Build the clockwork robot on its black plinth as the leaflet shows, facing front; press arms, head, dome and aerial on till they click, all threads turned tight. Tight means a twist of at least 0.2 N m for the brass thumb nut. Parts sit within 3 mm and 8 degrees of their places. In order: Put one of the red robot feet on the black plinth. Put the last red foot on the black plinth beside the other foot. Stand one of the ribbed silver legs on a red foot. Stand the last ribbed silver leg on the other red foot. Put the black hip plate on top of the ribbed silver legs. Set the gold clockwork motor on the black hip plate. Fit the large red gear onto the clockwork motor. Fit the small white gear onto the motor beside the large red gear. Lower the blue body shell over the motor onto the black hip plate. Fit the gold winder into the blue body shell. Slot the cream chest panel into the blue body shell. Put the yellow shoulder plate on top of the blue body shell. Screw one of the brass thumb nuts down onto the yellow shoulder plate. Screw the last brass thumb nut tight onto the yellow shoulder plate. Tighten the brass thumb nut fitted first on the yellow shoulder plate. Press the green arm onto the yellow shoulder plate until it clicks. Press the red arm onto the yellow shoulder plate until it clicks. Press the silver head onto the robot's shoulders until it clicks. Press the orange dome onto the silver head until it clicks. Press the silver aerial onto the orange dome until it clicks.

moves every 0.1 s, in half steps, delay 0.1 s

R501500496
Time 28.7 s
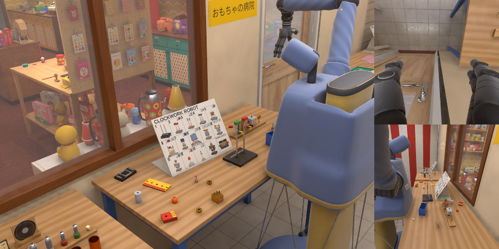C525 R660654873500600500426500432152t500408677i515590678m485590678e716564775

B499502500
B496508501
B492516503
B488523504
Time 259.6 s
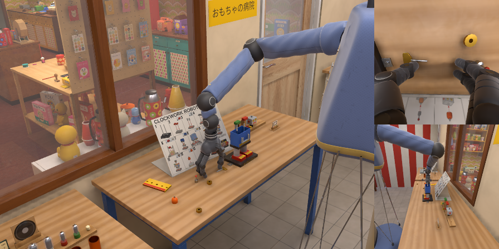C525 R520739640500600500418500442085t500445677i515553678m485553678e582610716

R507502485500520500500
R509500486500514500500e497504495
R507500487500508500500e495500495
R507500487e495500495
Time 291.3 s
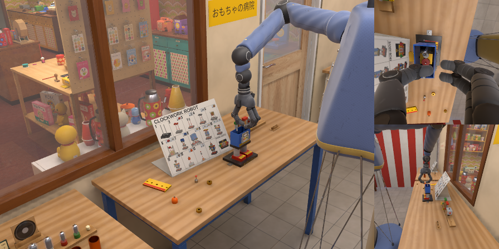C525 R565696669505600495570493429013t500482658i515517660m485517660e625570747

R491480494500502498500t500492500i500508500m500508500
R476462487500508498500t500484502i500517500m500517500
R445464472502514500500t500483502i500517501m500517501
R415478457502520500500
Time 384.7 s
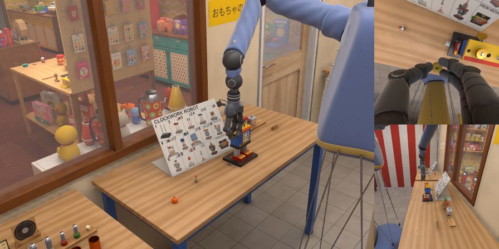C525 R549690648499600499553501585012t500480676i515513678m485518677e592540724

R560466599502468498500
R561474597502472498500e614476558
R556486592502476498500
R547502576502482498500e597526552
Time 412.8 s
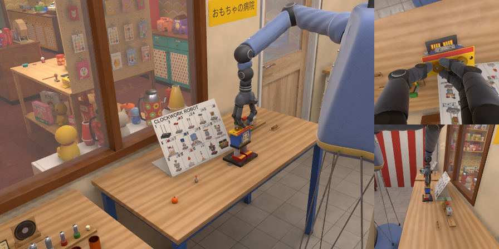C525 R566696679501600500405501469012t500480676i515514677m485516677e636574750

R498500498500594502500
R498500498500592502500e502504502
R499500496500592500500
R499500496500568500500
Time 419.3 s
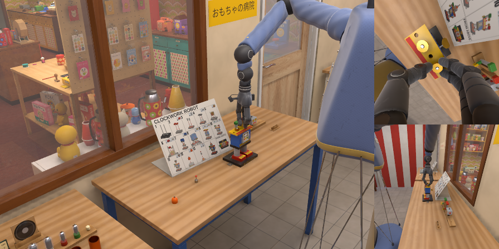C525 R565696679500600500494500600014t500479676i515513677m485518678e629558747

R499500496500592500500t500512495i500491496m500487495
R501500496500592502500m500486495
R501500496500592502500i500490497e509510504
R501500496500592500500i500491497
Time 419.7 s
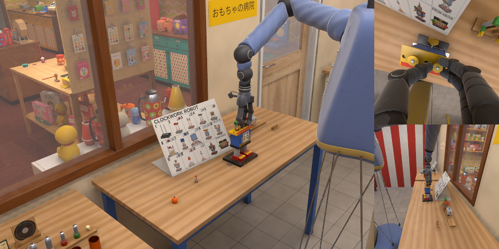C525 R565696679500600500567500574013t500480676i515513677m485518678e630561748

R499500496500594500500
R499500496500594502500e507506504
R499500496500592502500
R499500494500592502500
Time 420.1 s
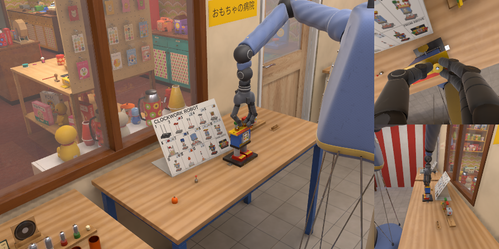C525 R565696680500600500599500512013t500480676i515513678m485518678e631563748

R499500496500592502500e509510504
R499500496500592502500
R497500495500594500500
R497500495500594500500e503508503
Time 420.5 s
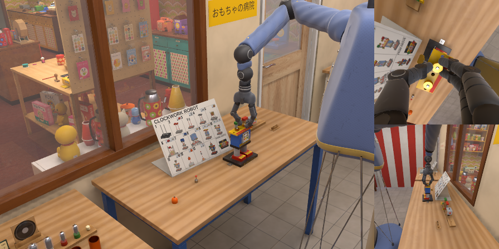C525 R565696680500600500587500451013t500480676i515513678m485518678e632565749

R497500495500592502500
R497500495500592502500
R497500495500594502500e506508501
R497500495502594502500
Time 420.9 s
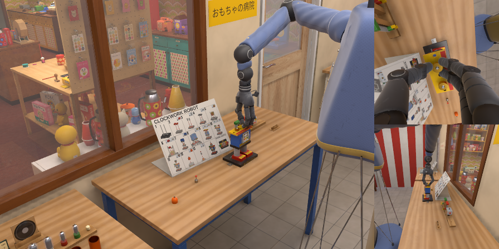C525 R566696680501600499525499403013t500480676i515513678m485517678e634568749

R497500497502592502500
R497500497500592502500e506510501
R497500497500594500500
R497500497500594500500e500504500
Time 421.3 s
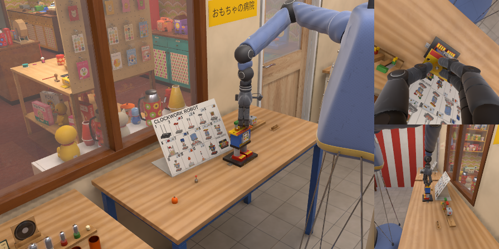C525 R566696680500600500464500407013t500479676i515512677m485517678e635569750

R497500497500592502500
R497500497502592502500
R498500498502594500500e503506503
R498500498500594500500
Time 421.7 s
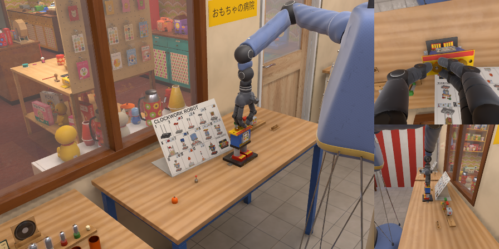C525 R566696679500600500408500461013t500479676i515512677m485516678e635571750

R498500498500592500500e505504503
R498500498500592502500
R498500498500592502500
R500500498500584500500t500514495i500494497e504508501
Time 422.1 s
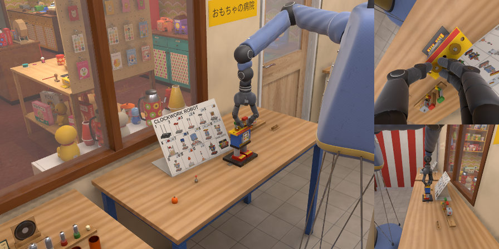C525 R566696679500600500405500531013t500479676i515511677m485516678e636574750

R500500498500550500500
hold
hold
Rt500513495i500494498
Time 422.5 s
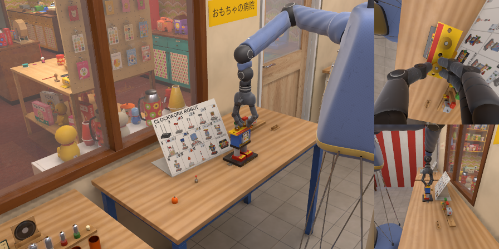C525 R566696679500600500414500551013t500479676i515512677m485516678e635574750

Rt500506498i500497499m500494498
R500500498500498500500t500499500i500501500m500501500
Rt500498500i500501500m500502500
R500498498502492500500t500497500i500503500m500503500
R502498498502460500500t500497500i500504500m500504500
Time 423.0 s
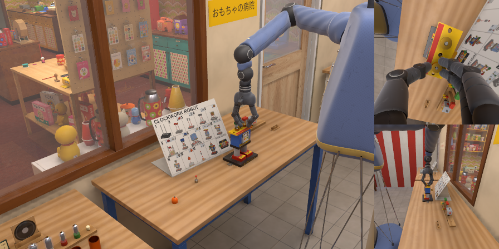C525 R565696679500600500412500548018t500476676i515514678m485518678e635574750

R502500498500426500500t500495500i500511500m500507500e504492501
R502500498500412500500t500496500i500510500
R500500498500408500500t500500501e497490497
R500500498500408500500t500501500
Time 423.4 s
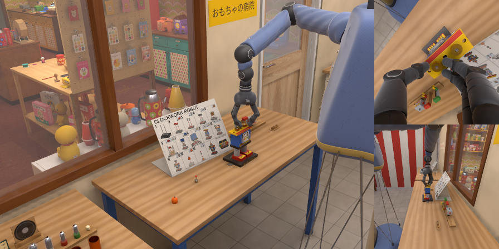C525 R566696679500600500401500486030t500472677i515524678m485525678e635572750

R500500498502408500500
R500502500502408500500e500490500
R498500500500408498500
R498498498500408498500
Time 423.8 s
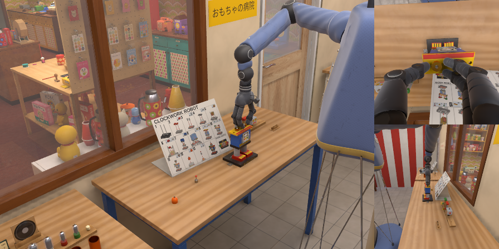C525 R565696680500600500434500425030t500473676i515525678m485525678e635570750

R500500498500408500500e498494498
R500500498502410500500
R498500498502410500500e498492500
R499500496500408500500
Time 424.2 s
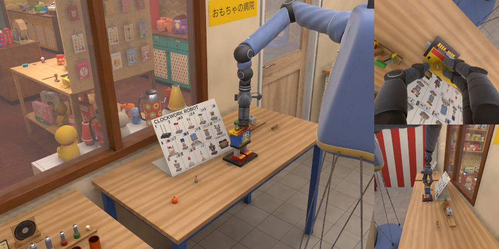C525 R565695680500600500489500401030t500473676i515525678m485525678e634569750

R499500496500408500500e495488497
R499500496500408500500
R499500496502408500500
R500502498502408500500e495488497
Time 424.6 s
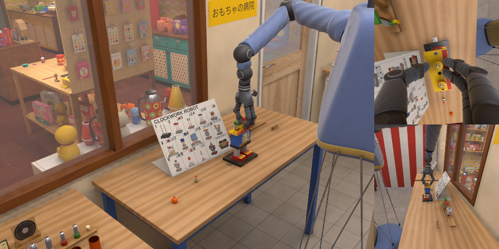C525 R565696679500600500564500423030t500473676i515525678m485525678e633567749

R500500498500408500500
R501500496500410500500
R501500496500410500500e497490497
R501500494500408500500
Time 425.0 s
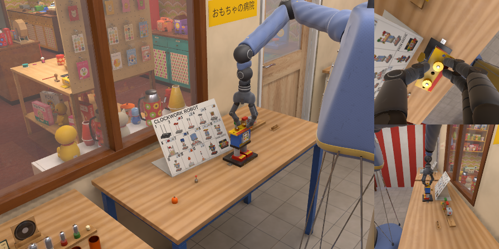C525 R565696679500600500599500484030t500473676i515525678m485525678e632564749

R501500494502408500500
R501500496502408500500e495490497
R501500496500408500500
R501500494500410500500
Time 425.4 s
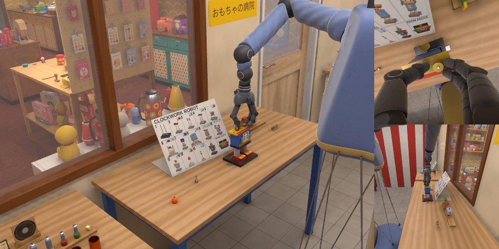C525 R564695679500600500589500545030t500473676i515525678m485525678e631562748

R503502497500410500500e498488498
R503500497500408498500
R503498497502408500500
R503500497500408500500e498490498
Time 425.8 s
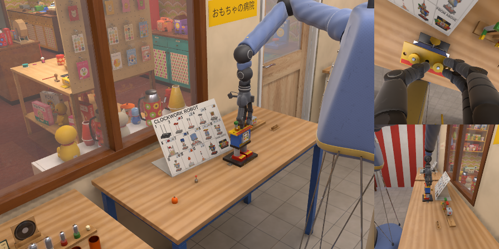C525 R565695679500600500539500592030t500473676i515525678m485525678e629560747

R505502497500408500500
R502500498500408500500
R502500498500412500500e500488498
R500500498500440500500
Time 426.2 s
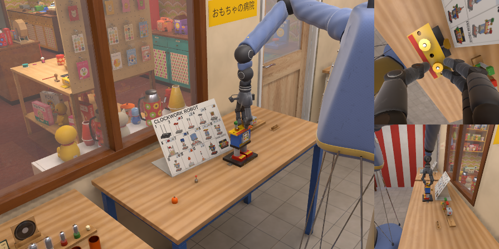C525 R565696679500600499462500592030t500473676i515525678m485525678e629557747

hold
hold
R501500496502500500500
hold
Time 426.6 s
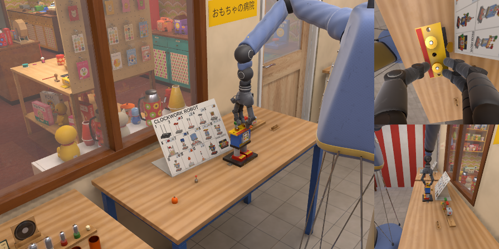C525 R565696679500600500452500588030t500473676i515525678m485525678e629557747

Rt500502500i500499500m500498500
Rt500504500i500496500m500495500
Rt500504500
Rt500504500i500496500m500495500
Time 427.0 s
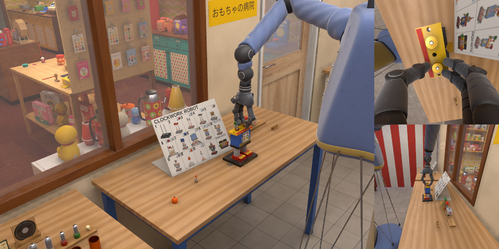C525 R565695679500600500452500588023t500476676i515522678m485521678e628557747

Rt500504500i500496500m500495500
Rt500504500i500496500m500495500
Rt500504500i500496500m500501500
Rt500499500i500496500
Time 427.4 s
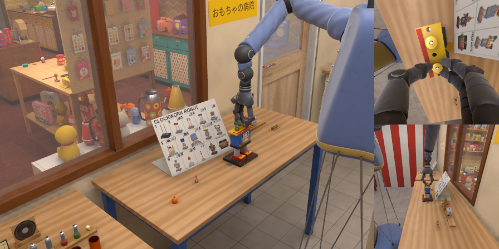C525 R565695679500600500452500588017t500479677i515518678m485519679e628557747

Ri500496501
Ri500496501
Ri500495500
Rt500501499i500498499m500499499
Rt500505499i500496498m500495499
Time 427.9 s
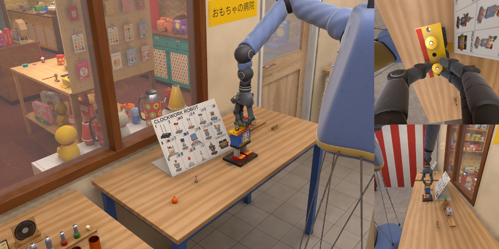C525 R565696679500600500453500588014t500479676i515514678m485519678e628557747

Rt500507498i500495498m500494499
R502500498500502500500t500508497i500494497m500494498
R500500498500532500500t500508497i500493497m500494498
R500500498500570500500t500510496i500492496m500493497
R500500498500588500500t500511496i500491497m500492497e505510503
R501500496500592500500t500512495i500490496m500491496
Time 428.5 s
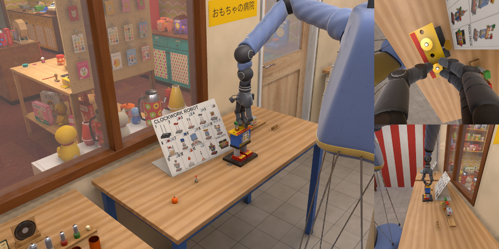C525 R565696679500600500477500597013t500480676i515513678m485518678e629558747

R501500496500592500500t500513495m500491497e505512503
R501500496500592502500
R501500496500590502500t500512496m500490497e507508504
R501500496500590500500
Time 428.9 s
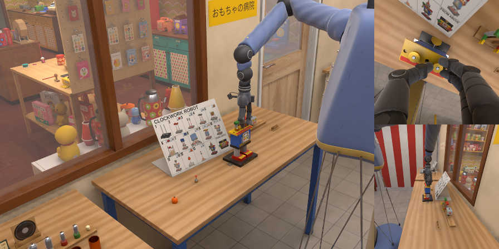C525 R565696679500600500554500584012t500481676i515513678m485518678e630561748

R501500496500592500500
R501500496500592500500e505508503
R501500496500592502500
R499500494500592502500
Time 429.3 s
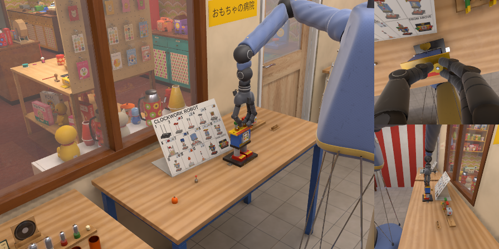C525 R565696680500600500596500529012t500482676i515513678m485519678e631563748

R499500494500592500500e503510503
R499500494500590500500
R499500494500590502500e504508501
R499500494500592502500
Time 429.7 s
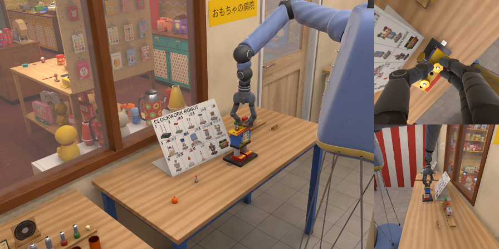C525 R565696680501600500595500468012t500482676i515514678m485518678e632565749

R499500494500592502500
R497500493500592502500e507508504
R497500493500590502500
R497500493500592502500
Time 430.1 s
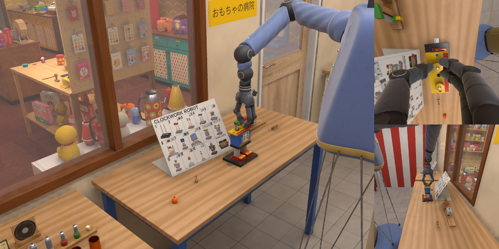C525 R566696680500600500543500410012t500481676i515513678m485518678e634567749

R497500495500592502500e504508501
R495500495498592502500
R495500495498592502500e506506501
R495500495500592500500
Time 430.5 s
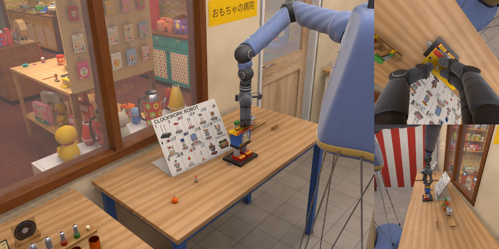C525 R566696680500600500474500404012t500481676i515513678m485517678e635569750

R495500495500566500500
R495500497500528502500
hold
hold
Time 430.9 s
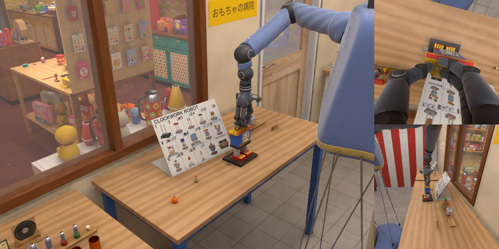C525 R566696680500600500439500421012t500480676i515512678m485517677e635570750

R500500498500500500500
hold
hold
hold
R501500496500500500500
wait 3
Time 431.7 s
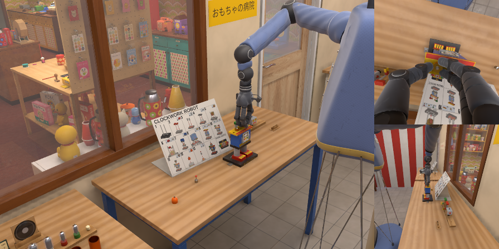C525 R566696680501600499438500421012t500480676i515512678m485517678e635570750

R498500498502496502500t500512495i500492497m500492497
R494500499502492502500t500505498i500497499m500496499
Rt500499500i500501500m500501500
R494498499500492500500t500498500i500502500m500502500
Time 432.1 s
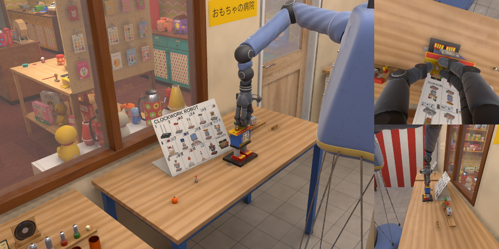C525 R566696680500600500441500419013t500479676i515513678m485517678e635570750

R496498499500460500500t500498500i500503500m500504500
R496500499500426500500t500497500i500503500m500505500e500490500
R498500500500410500500t500494499i500510499m500506500
R498500498502406500500t500494499i500511499
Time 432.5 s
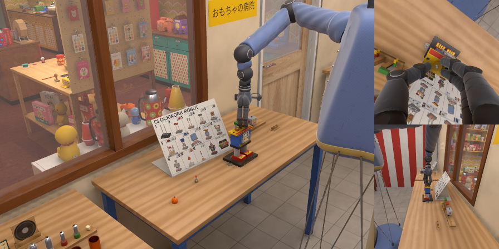C525 R565696680500600499485500401024t500475676i515520678m485522678e634569750

R501500496502406500500t500498500i500509499e498490500
R499500496500406500500i500503500
R499500496500406500500i500499501e497492497
R501500496502406500500m500501500
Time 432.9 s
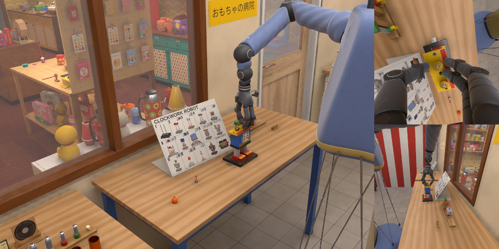C525 R565696680500600499547500412031t500472676i515527677m485525678e634568749

R501500496502404500500e495490497
R501500496500404500500
R499500496500406500500e497490497
R501502496500406500500
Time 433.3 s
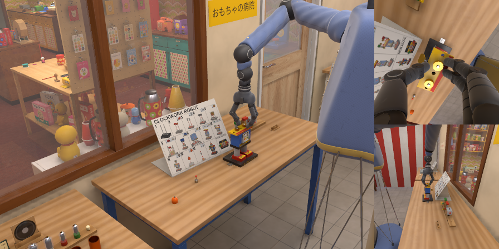C525 R565696679500600500597500475030t500473676i515526678m485526678e632565749

R501500496500408500500e497488497
R501502496502434500500
R501504496502474500500
R501506496500496500500
